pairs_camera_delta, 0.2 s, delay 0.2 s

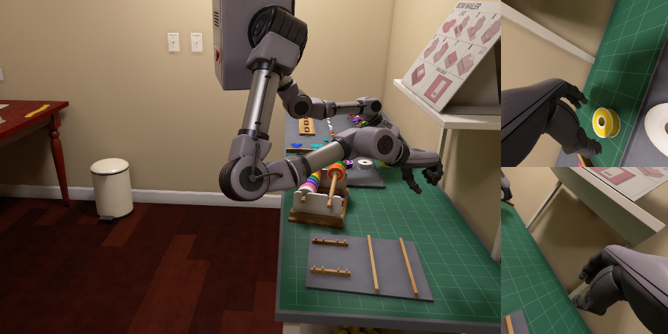R 449 45 1094, 42 81 41, 82 -53 21, 30, tips 15 24 124, 22 69 125, 5 69 126, -11 40 66, -27 38 59. L 579 -71 1779, 19 73 66, -86 -19 47, 73, tips 15 -2 124, 24 -90 125, 5 -91 125, -11 -40 66, -27 -38 59. Base. Camera 670, 0 -93 -38

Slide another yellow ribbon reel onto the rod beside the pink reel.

R: position x=+0 y=+0 z=+0 thumb thumb_x=+0 thumb_y=+0 thumb_z=+1 index index_x=+0 index_y=+0 index_z=+0 ring ring_x=+0 ring_y=+0 ring_z=-1 little little_x=+0 little_y=+0 little_z=+0 | L: position x=-1 y=+7 z=+3 rotation rx=+0.1 ry=+0.0 rz=-0.3 thumb thumb_x=+0 thumb_y=+0 thumb_z=+0 index index_x=+0 index_y=+0 index_z=+0 middle middle_x=+0 middle_y=+0 middle_z=+0 ring ring_x=+0 ring_y=+0 ring_z=+0 little little_x=+0 little_y=+0 little_z=+0 | base forward=+0 left=+0 turn_left=+0.0
